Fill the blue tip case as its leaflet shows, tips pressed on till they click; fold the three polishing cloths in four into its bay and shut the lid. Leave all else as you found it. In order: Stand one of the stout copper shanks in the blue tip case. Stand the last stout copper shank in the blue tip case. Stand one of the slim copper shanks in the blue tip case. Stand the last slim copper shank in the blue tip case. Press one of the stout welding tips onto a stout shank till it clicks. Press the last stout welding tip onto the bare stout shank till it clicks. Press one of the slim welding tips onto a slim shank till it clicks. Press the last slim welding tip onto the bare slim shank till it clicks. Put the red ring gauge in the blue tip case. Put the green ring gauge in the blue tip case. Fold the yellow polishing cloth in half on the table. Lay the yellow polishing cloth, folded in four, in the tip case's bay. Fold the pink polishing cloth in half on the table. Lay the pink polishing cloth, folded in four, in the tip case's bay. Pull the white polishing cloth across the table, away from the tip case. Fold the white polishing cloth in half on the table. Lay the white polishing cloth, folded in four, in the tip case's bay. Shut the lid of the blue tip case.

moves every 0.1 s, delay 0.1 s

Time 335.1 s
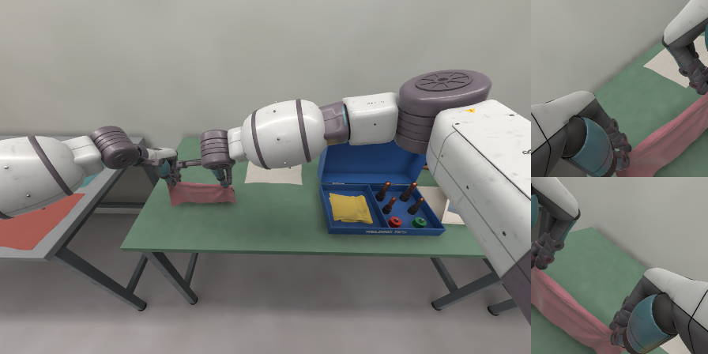C543 R462628380501600500490500600000t520548654i529562655m506560655e574541335 L415629382500600500485500401000t522453654i533438655m506440655e340559266 E500544

R500488513 L499488513
R500489512 L500489511
R500490510 L500491510
R500494507 L500493507
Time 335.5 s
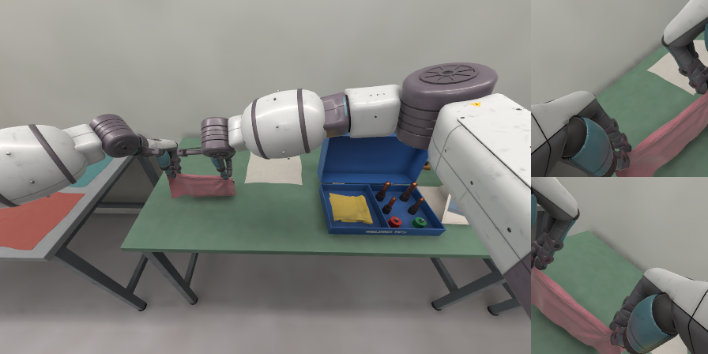C543 R462624386501600500490500600000t520548654i529562655m506560655e574538335 L415624387500600500485500401000t522453654i533438655m506440655e341558269 E500544

R501497504 L500496504
L500498502
R500499500
hold
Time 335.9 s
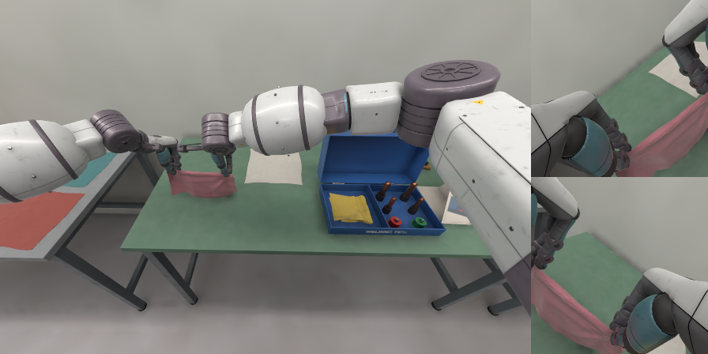C543 R462622387501600500490500600000t520548654i529562655m506560655e574537335 L415623388500600500485500401000t522453654i533438655m506440655e342558271 E500544

hold
hold
hold
hold
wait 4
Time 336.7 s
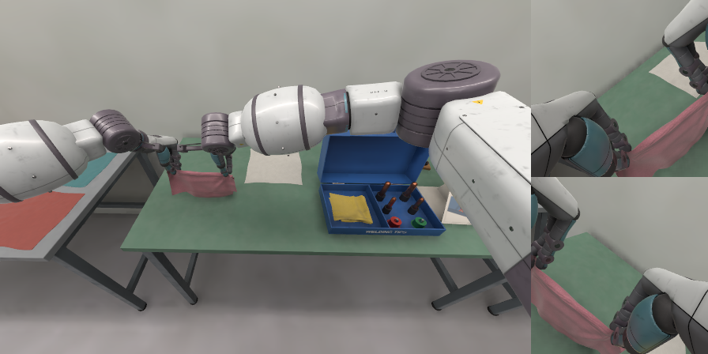C543 R462622387501600500490500600000t520548654i529562655m506560655e574537335 L415623388500600500485500401000t522453654i533438655m506440655e342558271 E500544

hold
hold
hold
hold
hold
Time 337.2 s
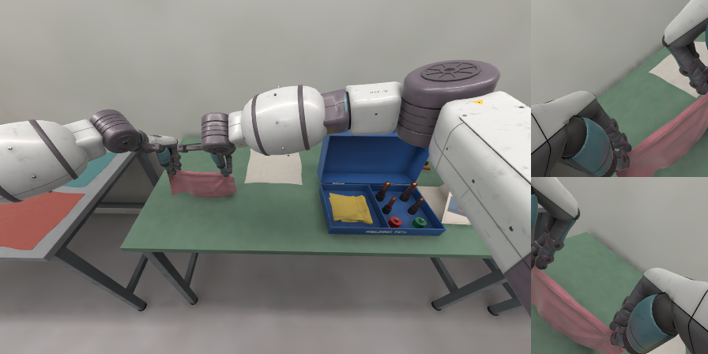C543 R462622387501600500490500600000t520548654i529562655m506560655e574537335 L415623388500600500485500401000t523453654i533438655m506440655e342558271 E500544

hold
hold
hold
hold
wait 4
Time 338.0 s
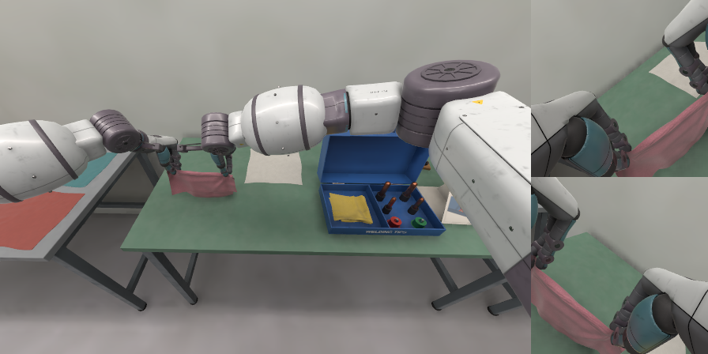C543 R462622387501600500490500600000t520548654i529562655m506560655e574537335 L415623388500600500485500401000t523453654i533438655m506440655e342558271 E500544

hold
hold
hold
hold
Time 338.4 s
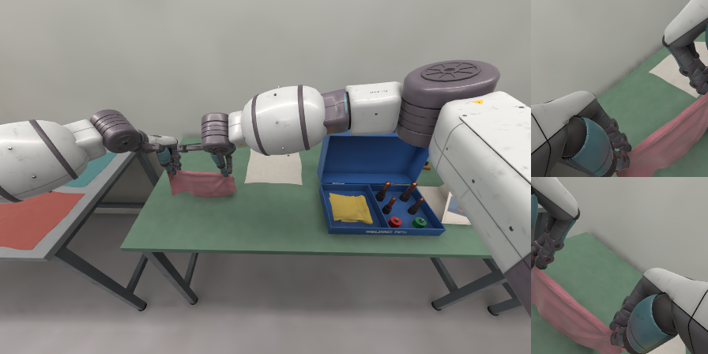C543 R462622387501600500490500600000t520548654i529562655m506560655e574537335 L415623388500600500485500401000t523453654i533438655m506440655e342558271 E500544

hold
hold
hold
hold
hold
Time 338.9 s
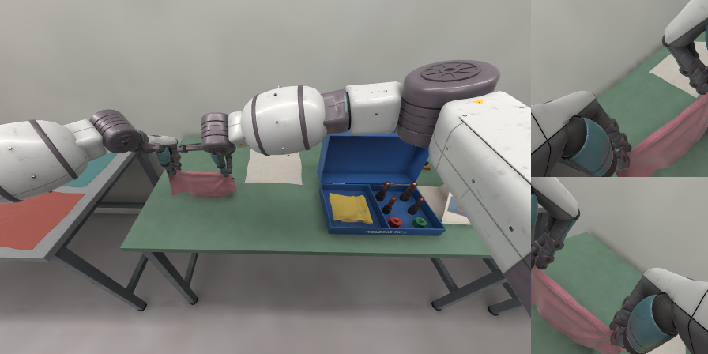C543 R462622387501600500490500600000t520548654i529562655m506560655e574537335 L415623388500600500485500401000t523453654i533438655m506440655e342558271 E500544

hold
hold
hold
hold
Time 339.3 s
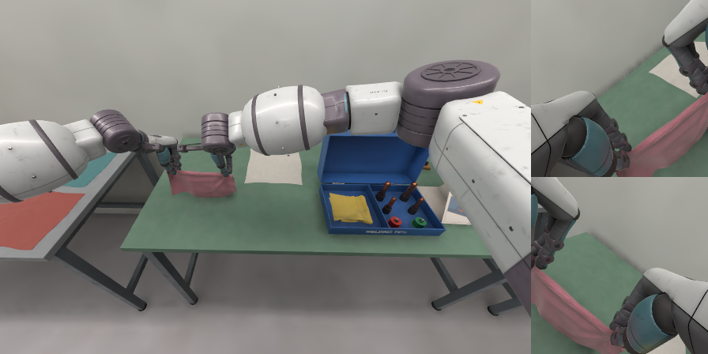C543 R462622387501600500490500600000t520548654i529562655m506560655e574537335 L415623388500600500485500401000t523453654i533438655m506440655e342558271 E500544

hold
hold
hold
hold
hold
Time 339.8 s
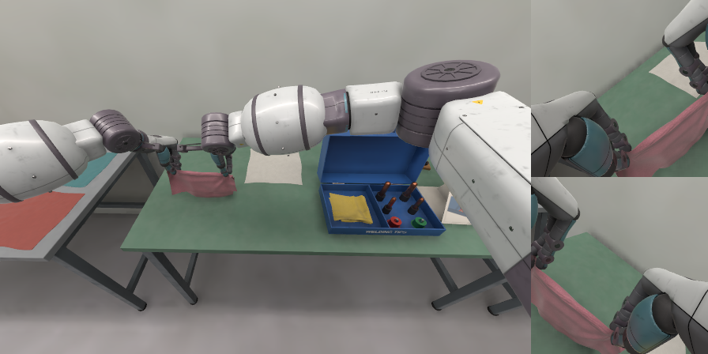C543 R462622387501600500490500600000t520548654i529562655m506560655e574537335 L415623388500600500485500401000t523453654i533438655m506440655e342558271 E500544

hold
hold
hold
hold
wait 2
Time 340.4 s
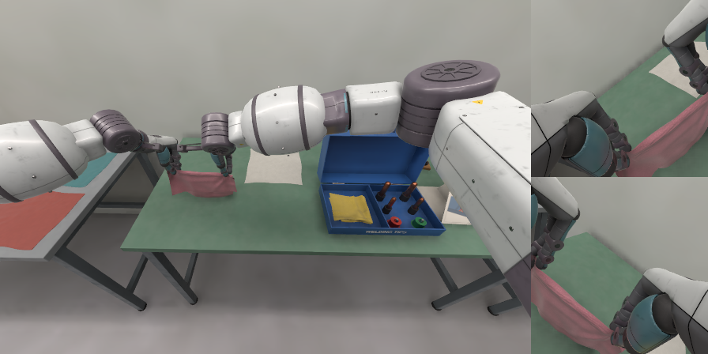C543 R462622387501600500490500600000t520548654i529562655m506560655e574537335 L415623388500600500485500401000t523453654i533438655m507440655e342558271 E500544

R500500499 L500500498
R500499496 L500499496
R500498492 L500498492
R500497489500501501500 L500498489
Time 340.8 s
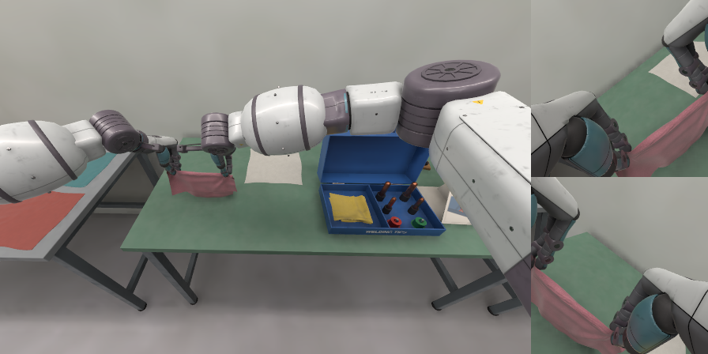C543 R462622386500600500490500600000t520548654i529562655m506560655e575537335 L415622387500600500485500401000t523453654i533438655m506440655e341558269 E500544

R499498486 L500499486
R499500485 L500500484e494496489
R499503484 L500503484e494495489
R500505484 L500505484
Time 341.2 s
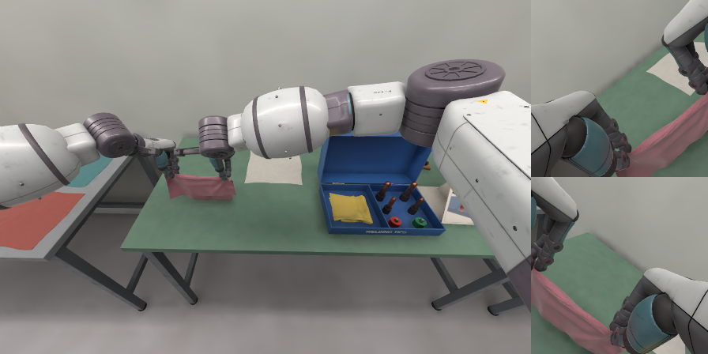C543 R462621381499600500491500600000t520548654i529562655m506560655e576537335 L415622382500600500485500401000t523453654i533438655m507440655e340557266 E500544

R500506484 L500507484
R500508485 L500508485
R500509485 L500509486
R500510486 L500510486
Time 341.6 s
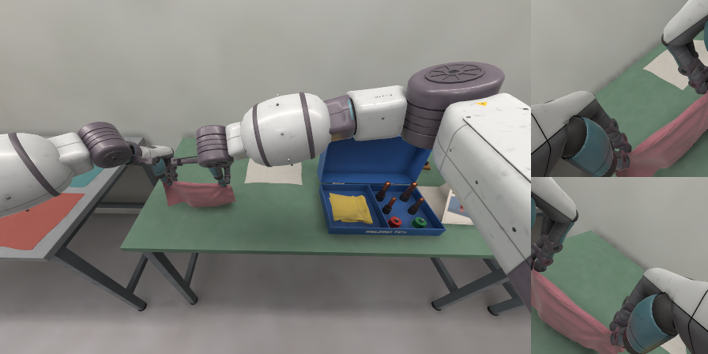C543 R462624374499600500491500600000t520548654i529562655m506560655e576538335 L415625375500600500485500401000t523453654i533438655m506440655e338556261 E500544

R500510486 L500511486
R500511486 L500511486
R499511487 L500512486
R499511487 L500511487
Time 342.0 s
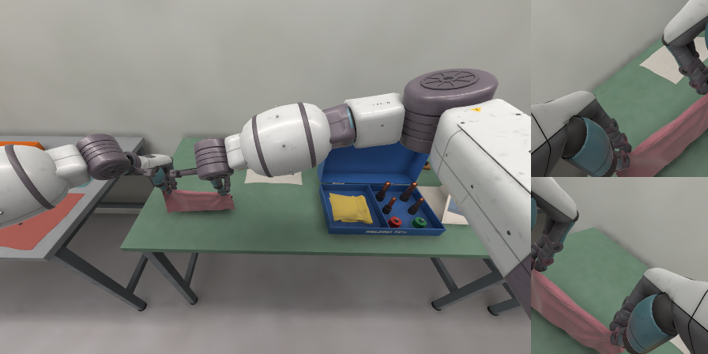C543 R462628368500600500491500600000t520548654i529562655m506560655e576541335 L415629369500600500485500401000t523453654i533438655m507440655e336557257 E500544

R500512487 L500511487
R500512487 L500512487
R500512487 L499512488
R500512487 L500512487
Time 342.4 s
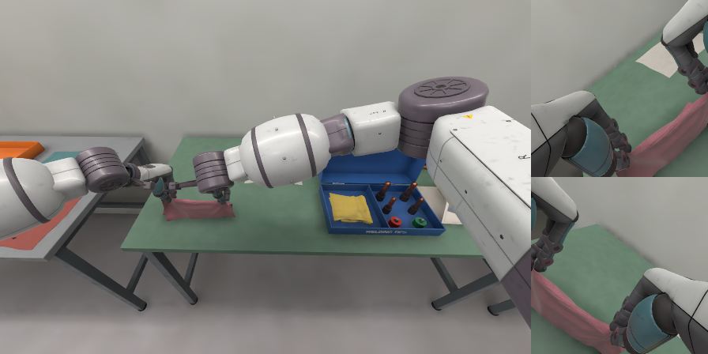C543 R462633363500600500491500600000t520548654i529562655m506560655e576544335 L415634364500600500485500401000t523453654i533438655m507440655e335557254 E500544

R500512487e497503501 L500513487
R499512487e496504501 L500512487e498499494
R499512487 L500512488e498498494
R500513487 L500512488e498499494
